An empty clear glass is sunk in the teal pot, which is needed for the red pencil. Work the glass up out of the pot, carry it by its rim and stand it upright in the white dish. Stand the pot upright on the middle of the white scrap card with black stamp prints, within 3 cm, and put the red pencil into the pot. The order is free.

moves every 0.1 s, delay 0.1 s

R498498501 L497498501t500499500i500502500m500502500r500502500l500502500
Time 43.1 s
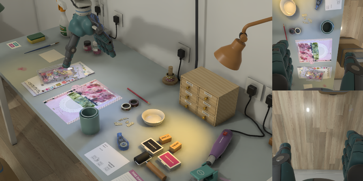C534 R334699413499600501579500562156t500404681i543593684m514593684r486593684l457593684e278656469 L452676579500600499421499438156t500597680i543407683m514407683r486407683l457407683e410630649

Lt500505496i500500499m500500499r500500499l500500499
Lt500490503i500517505m500517505r500517505l500517505
Lt500470509i500518505m500518505r500518505l500518505
Lt500470509i500518505m500518505r500518505l500518505
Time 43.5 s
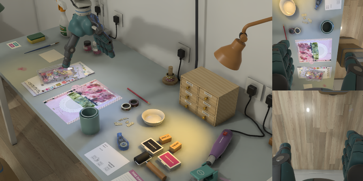C534 R334699413499600501579500562156t500404681i543593684m514593684r486593684l457593684e278656469 L452676579500600499421499438154t500594680i543414685m514414685r486414685l457414685e410630649

Lt500470508i500518504m500518504r500518504l500518504
Lt500471504i500518503m500518503r500518503l500518503
Lt500475502i500518502m500518502r500518502l500518502
Lt500480500i500518501m500518501r500518501l500518501
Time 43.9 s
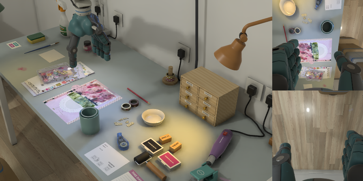C534 R334699413499600501579500562156t500404681i543593684m514593684r486593684l457593684e278656469 L452676579500600499421499438100t500562689i543436690m514436691r486436691l457436691e410630649

Lt500484498i500518500m500518500r500518500l500518500
Lt500487498i500518500m500518500r500518500l500518500
Lt500488497i500518499m500518499r500518499l500518499
Lt500488496i500518498m500518498r500518498l500518498
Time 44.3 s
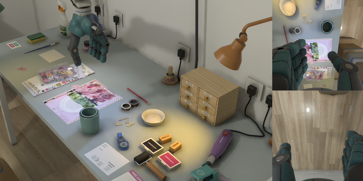C534 R334699413499600501579500562156t500404681i543593684m514593684r486593684l457593684e278656469 L452676579500600499421499438061t500544688i543457691m514457691r486457691l457457691e410630649

Lt500489496i500518497m500518497r500518497l500518497
Lt500489495i500517496m500517496r500517496l500517496
Lt500489495i500517496m500517496r500517496l500517496
L497496502i500515495m500515495r500515495l500515495
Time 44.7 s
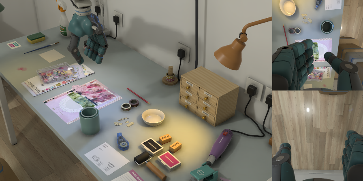C534 R334699413499600501579500562156t500404681i543593684m514593684r486593684l457593684e278656469 L452676579500600499421499438024t500531683i543480687m514480687r486480687l457480687e410630649

Lt500494497i500512495m500512495r500512495l500512495
L497497502i500508496m500508496r500508496l500508496
Li500507496m500507496r500507496l500507496
Li500506496m500506496r500506496l500506496
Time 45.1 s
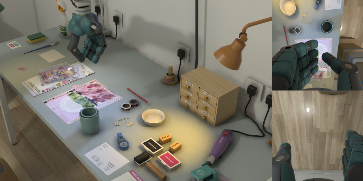C534 R334699413499600501579500562156t500404681i543593684m514593684r486593684l457593684e278656469 L451675579500600499421499438008t500526681i543492682m514492682r486492682l457492682e410629650

Li500505496m500505496r500505496l500505496
Li500504497m500504497r500504497l500504497
L498498499499500500500
L497500496498499500500i500501499m500501499r500501499l500501499
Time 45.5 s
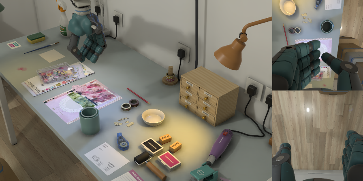C534 R334699413499600501579500562156t500404681i543593684m514593684r486593684l457593684e278656469 L451675579500600499421499438002t500525680i543498678m514498678r486498678l457498678e410629650

L496502492496499501500
L495503489494498501500
L494504486493498502500
L493504482491497502500
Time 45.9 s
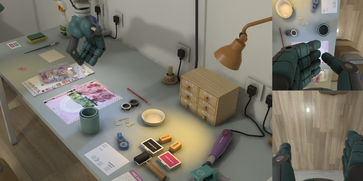C534 R334699413499600501579500562156t500404681i543593684m514593684r486593684l457593684e278656469 L450678574497600491423492437001t500525680i543498678m514498678r486498678l457498678e410631650

L492505478489496503500
L490505475488496504500
L488505471486495506500
L486505469484494507500
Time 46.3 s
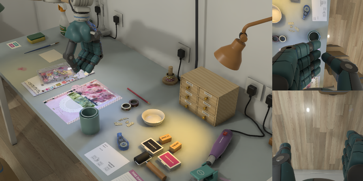C534 R334699413499600501579500562156t500404681i543593684m514593684r486593684l457593684e278656469 L447680564493597476427479435001t500525680i543498678m514498678r486498678l457498678e409634650

L484504468483492509500
L480503467482491512500
L477502466481490516500
L473502469480489519500
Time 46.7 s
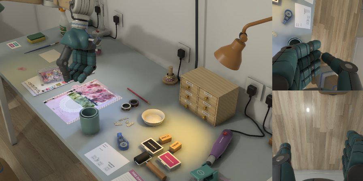C534 R334699413499600501579500562156t500404681i543593684m514593684r486593684l457593684e278656469 L438683546480583448444447436001t500525680i543498678m514498678r486498678l457498678e407641651

L472501475481489522500
L472501483483489524500
L474500490485489525500
L477499496486489526500
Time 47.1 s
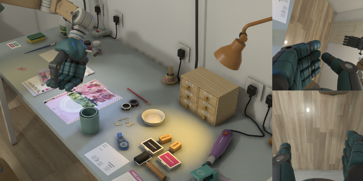C534 R334699413499600501579500562156t500404681i543593684m514593684r486593684l457593684e278656469 L426683537466558426478418446001t500525680i543498678m514498678r486498678l457498678e401648655

L481498500486489527500
L486497503486487527500
L493496505487485529500
L502496505487481531500
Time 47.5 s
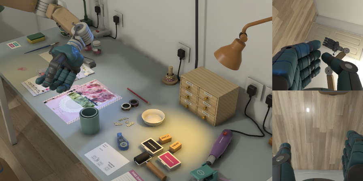C534 R334699413499600501579500562156t500404681i543593684m514593684r486593684l457593684e278656469 L421682538464526410524410464001t500525680i543498678m514498678r486498678l457498678e392655662

L515496502487475534500
L528498498488471537500
L536500494490470538500
L539502491491471536500
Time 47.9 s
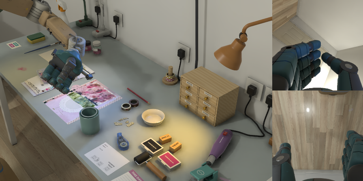C534 R334699413499600501579500562156t500404681i543593684m514593684r486593684l457593684e278656469 L433681537498498400576435500001t500525680i543498678m514498678r486498678l457498678e381665665

L538503490491473534500
L535504489491474533500
L531505490490476533500
L528506493489477533500
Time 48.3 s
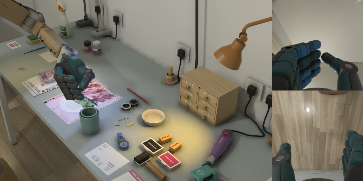C534 R334699413499600501579500562156t500404681i543593684m514593684r486593684l457593684e278656469 L450684532537494407591483538001t500525680i543498678m514498678r486498678l457498678e374676659

R498499501 L524508495489478533500
L519511496488478533500
L515514498487478532500
L511517501486479532500
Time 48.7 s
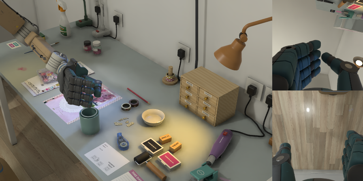C534 R334700413499600500579500562156t500404681i543593684m514593684r486593684l457593684e278656469 L459690530563504422574528561001t500525680i543498678m514498678r486498678l457498678e370684651

L507519501486480532500
L504520502487480532500
L502521503487479531500
L500522504487479530500
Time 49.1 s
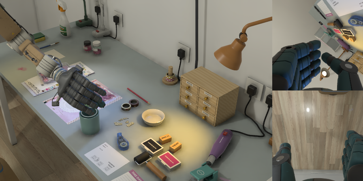C534 R334699413499600500579500562156t500404681i543593684m514593684r486593684l457593684e278656469 L463700531577525441529568567001t500525680i543498678m514498678r486498678l457498678e365690641

L500521505488479528500
L500520508490478527500
L500517510491478526500
L500514512491477523500
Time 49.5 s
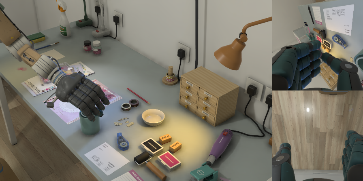C534 R334699413499600500579500562156t500404681i543593684m514593684r486593684l457593684e278656469 L463710534577550460476581554001t500525680i543498678m514498678r486498678l457498678e367693631

L501511514492476521500
L500508515494476520500
L500504516495476518500
L500501517495476516500
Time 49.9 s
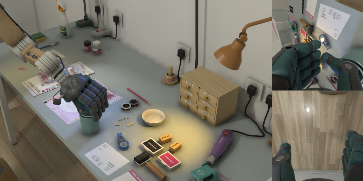C534 R334699413499600500579500562156t500404681i543593684m514593684r486593684l457593684e278656469 L464716541567572481433570525001t500525680i543498678m514498678r486498678l457498678e376689623

L499499518496477514500
L498496517498477512500
L497494516499478510500
L495492515499480509500
